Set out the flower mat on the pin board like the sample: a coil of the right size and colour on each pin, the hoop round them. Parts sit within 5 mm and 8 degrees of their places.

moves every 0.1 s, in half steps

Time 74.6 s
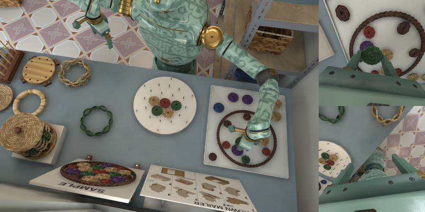C566 R433719430500600500432500573110e388689482 L592768319501600500553500585057e622729383

L402500549502530502500
L404500551502532502500
L402500553502534500500
L403502555500534500500
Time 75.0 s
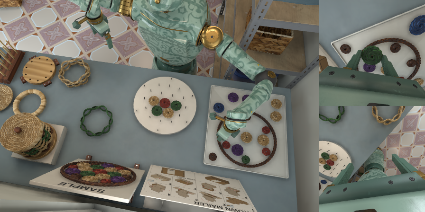C566 R433719430500600500432500573110e388689482 L572768330501600500571500571057e620731381

L405500559500534500500
L408500562502534502500
L408500562502534502500
L408500566502534500500
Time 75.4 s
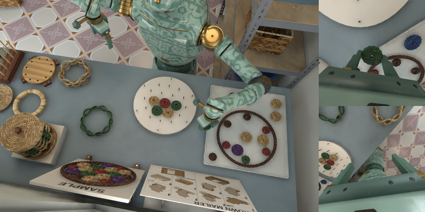C566 R434719430500600500432500573110e388689482 L553769342500600500586500551057e614734376

L412498566500534500500
L415498569500534502500
L415500571502534502500
L417500571502532500500e439498463
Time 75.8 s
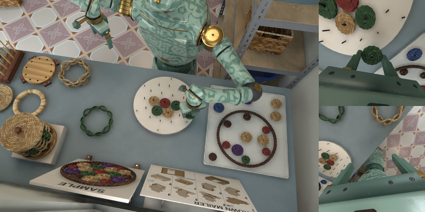C566 R434719430500600500432500573110e388689482 L535769357500600500596500528057e604736369

L419498573500532500500e432492464
L422498578500530500500e428496466
L424498580502530500500e420492468
L424500580502528500500e413488471
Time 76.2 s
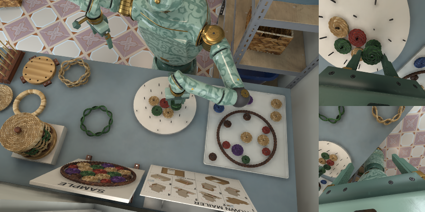C566 R433719430500600500432500573110e388689482 L518769373501600500600499506057e588734361

L426500578500528502500
L435504574500524502500
L446508565502520502500
L460514551502514500500
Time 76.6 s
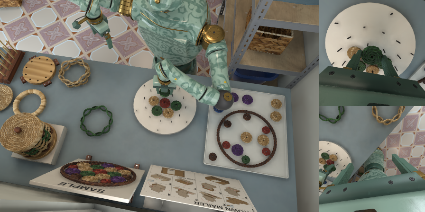C566 R433719430500600500432500573110e388688482 L505770387500600500599500489057e569733358

L475518533
L488514516
L495508505500500502500
L500502502
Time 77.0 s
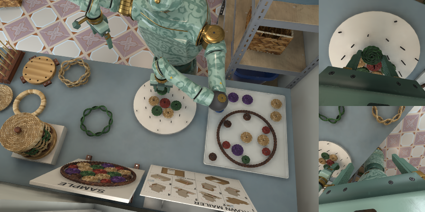C566 R433719430500600500432500573110e388688482 L503773391500600500599500488057e564735358

hold
hold
L500498498
L499500496
L497504495
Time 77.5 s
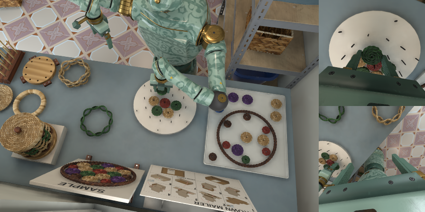C566 R433719430500600500432500573110e388688482 L502773390500600500599500488057e564735358

L498508500
L500510502
L502510502
L502510500
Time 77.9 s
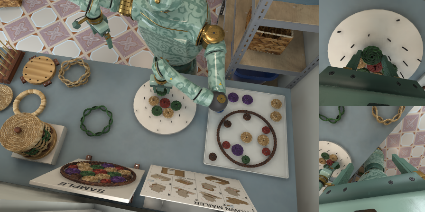C566 R433719430500600500432500573110e388688482 L502775390500600500599500488057e564737358

L500510500
L500510500
L500510502
L502510500
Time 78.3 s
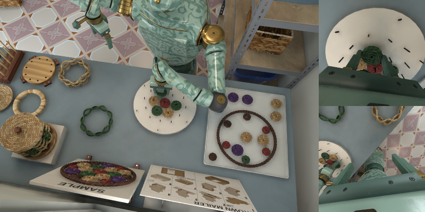C566 R433719430500600500432500573110e388688482 L502777390500600500599500488057e564739358

L502510500
L500512500
L500512502
L500510502
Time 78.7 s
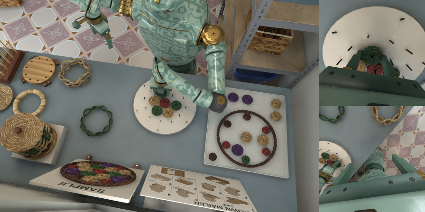C566 R433719430500600500432500573110e388688482 L502780390500600500599500488057e565742359

L502508500
Le500512502
hold
hold
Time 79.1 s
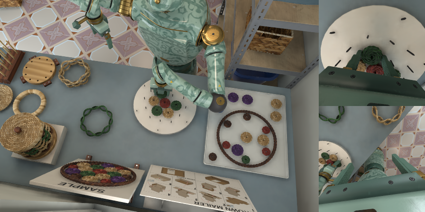C566 R433719430500600500432500573110e388689482 L502781390500600500599500488057e565744359

hold
L500500502500500500510
L500500502500500500506
hold
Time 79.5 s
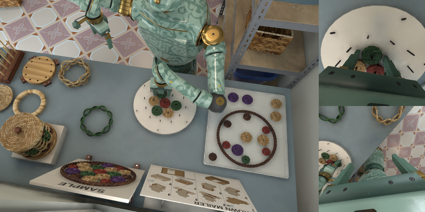C566 R433719430500600500432500573110e388689482 L502781390500600500599500488063e565744359

hold
L500490500
L500472500
L509452493500496500500
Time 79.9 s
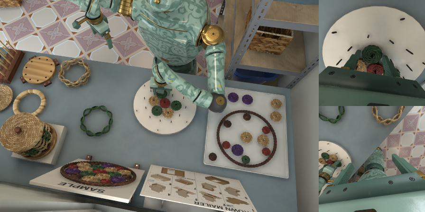C566 R433719430500600500432500573110e388689482 L502779390500600500599500488063e564741359

L528440474500486500500
L549446450500476500500
L568466433500468500500
L579486424500464500500e602494521
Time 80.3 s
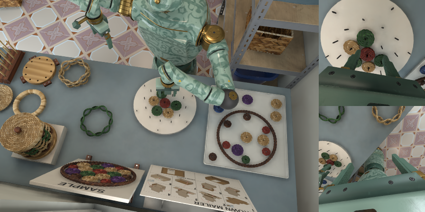C566 R433719430501600500432500573110e388689482 L511768381500600500600500503063e577731358

L583496425500462500500
L583500429500460500500
L582500435500460498500
L581500439500462498506
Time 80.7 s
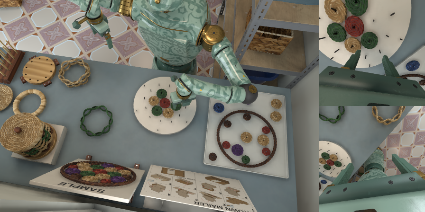C566 R433719430501600500432500573110e388689482 L529768366500600500595500532063e598731365

L581500441500462500500
L583500445500462500500
L582500449498462500500
L581498453498462498500
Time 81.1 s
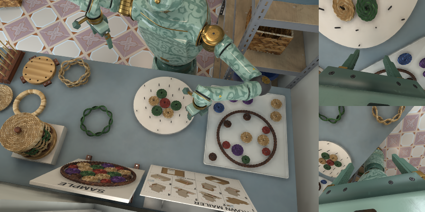C566 R433719430501600500432500573110e388689482 L546768354499600500582500557069e613729375

L583498453500462498500
L585500456500460500500
L589500458500460500500
L588500460500462500500
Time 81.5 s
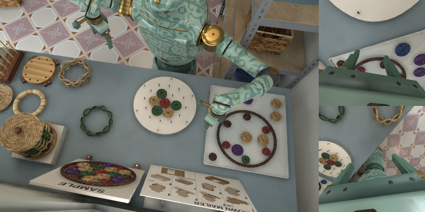C566 R434719430501600500432500573110e388689482 L564768344500600501563500578069e622726384

L592500463498462500500
L594500465498462500500
L598498465500462498500
L602502466500462498500
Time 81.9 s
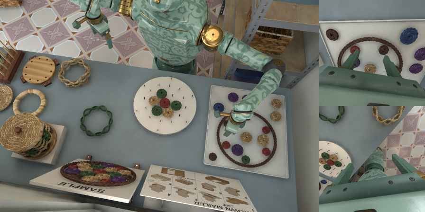C566 R433719430501600500432500573110e388689482 L584768336500600500538500592069e628723391

L603508470500462500500
L600518476500464500500
L581534481500470498500
L554544488498478498500
